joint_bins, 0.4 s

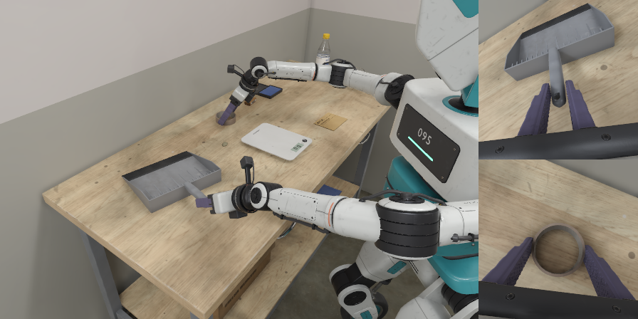R joints 38 76 -32 77 -115 68 -154, 522 -654 20, 43 -25 -87, -50 -87 0, 83. L joints 99 9 -120 74 -101 12 -166, 644 -122 48, 50 -65 -57, -86 -44 -25, 26. Torso joints 304. Camera 667 609 703, -13 -81 -58, -99 15 1

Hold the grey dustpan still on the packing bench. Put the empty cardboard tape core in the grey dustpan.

154 126 133 130 125 158 123 163 128 128 128 128 128 128 128 0 128
